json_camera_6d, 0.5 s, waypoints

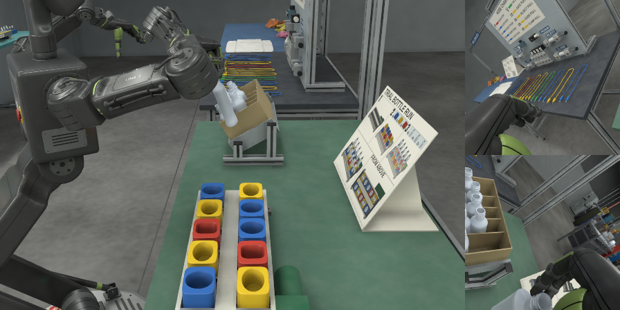R -54 -223 1343, 37 86 36, 67 -51 54, 14, tips 15 32 124, 24 61 126, 6 61 125, -10 43 56, -22 42 51. L -379 -400 1770, 23 78 58, -62 58 -53, 96, tips 15 12 123, 21 -106 124, 4 -106 125, -13 -107 122, -28 -104 102. Base. Camera 654, -2 -92 -39
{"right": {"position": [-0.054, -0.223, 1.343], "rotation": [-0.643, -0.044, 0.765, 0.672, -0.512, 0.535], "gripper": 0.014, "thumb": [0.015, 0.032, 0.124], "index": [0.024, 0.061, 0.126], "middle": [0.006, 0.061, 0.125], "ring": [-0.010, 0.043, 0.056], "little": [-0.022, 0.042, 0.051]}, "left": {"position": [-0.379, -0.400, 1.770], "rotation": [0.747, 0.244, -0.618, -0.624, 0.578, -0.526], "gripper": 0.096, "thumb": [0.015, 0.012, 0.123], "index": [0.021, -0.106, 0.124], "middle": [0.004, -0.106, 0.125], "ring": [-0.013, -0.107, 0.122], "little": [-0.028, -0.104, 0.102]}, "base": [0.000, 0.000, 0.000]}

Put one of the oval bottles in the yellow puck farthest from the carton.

{"right": {"position": [-0.025, -0.149, 1.162], "rotation": [-0.682, -0.171, 0.711, 0.713, -0.371, 0.595], "gripper": 0.000, "thumb": [0.018, 0.053, 0.116], "index": [0.022, 0.049, 0.121], "middle": [0.006, 0.051, 0.121], "ring": [-0.010, 0.044, 0.056], "little": [-0.021, 0.041, 0.051]}, "left": {"position": [-0.380, -0.400, 1.769], "rotation": [0.748, 0.246, -0.617, -0.624, 0.579, -0.525], "gripper": 0.096, "thumb": [0.015, 0.012, 0.123], "index": [0.021, -0.106, 0.124], "middle": [0.004, -0.106, 0.125], "ring": [-0.013, -0.107, 0.122], "little": [-0.028, -0.104, 0.102]}, "base": [0.000, 0.000, 0.000]}
